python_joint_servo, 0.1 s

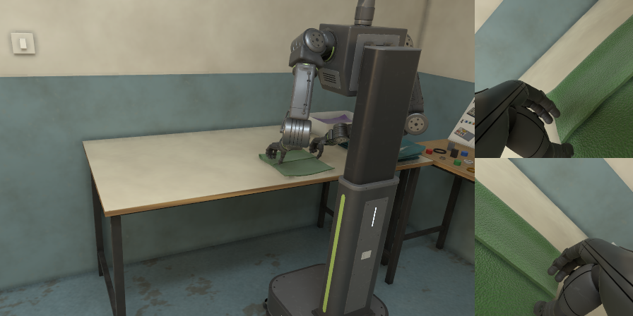R joints -21 20 -44 108 -50 -50 71, 310 -77 36, 25 0 -97, 97 0 25, 35, tips 13 16 104, 18 63 105, 3 63 105, -11 63 102, -23 66 92. L joints -30 21 -30 111 -45 -39 63, 307 137 35, 25 0 -97, -97 0 -25, 35, tips 13 -16 104, 18 -63 105, 3 -63 105, -11 -64 102, -23 -65 92. Torso joints 870. Base. Camera -1074 1058 658, 83 -43 -36, -44 -89 6
right.servo_j([-0.371, 0.352, -0.763, 1.878, -0.872, -0.873, 1.232])
right.gripper.move(0.035)
right.move_thumb(0.013, 0.016, 0.104)
right.move_index(0.018, 0.063, 0.105)
right.move_middle(0.003, 0.063, 0.105)
right.move_ring(-0.011, 0.063, 0.102)
right.move_little(-0.023, 0.066, 0.092)
left.servo_j([-0.521, 0.372, -0.523, 1.938, -0.783, -0.688, 1.101])
left.gripper.move(0.035)
left.move_thumb(0.013, -0.016, 0.104)
left.move_index(0.018, -0.063, 0.105)
left.move_middle(0.003, -0.063, 0.105)
left.move_ring(-0.011, -0.064, 0.102)
left.move_little(-0.023, -0.065, 0.092)
torso.move(0.870)
base.move(0.000, 0.000, 0.000)

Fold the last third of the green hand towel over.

right.servo_j([-0.448, 0.378, -0.794, 1.998, -0.776, -0.986, 1.137])
right.move_ring(-0.011, 0.064, 0.102)
right.move_little(-0.023, 0.065, 0.092)
left.servo_j([-0.614, 0.433, -0.550, 2.067, -0.672, -0.803, 1.030])
left.move_thumb(0.012, -0.016, 0.104)
left.move_index(0.018, -0.063, 0.106)
left.move_middle(0.003, -0.064, 0.105)
left.move_ring(-0.010, -0.064, 0.102)
